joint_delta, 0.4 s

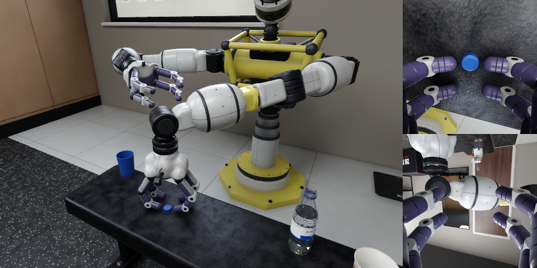R joints 93 68 -74 112 -41 37 41, 748 -216 806, 31 91 -26, -95 32 0, 100, tips 29 -63 234, 29 63 235, -29 63 235, -29 -63 235. L joints 102 -14 -112 30 -69 81 -27, 916 -94 437, 0 0 -100, 35 -94 0, 46, tips 29 36 211, 29 -36 210, -29 -36 210, -29 36 210. Torso joints 213. Camera 1478 376 1070, -78 -46 -43, -50 86 -1

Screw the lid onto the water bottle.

R500500500500500500500499t500500500i500500500m500500500r500500500 L499501499501499497500495t500494500i500505500m500505500r500495500
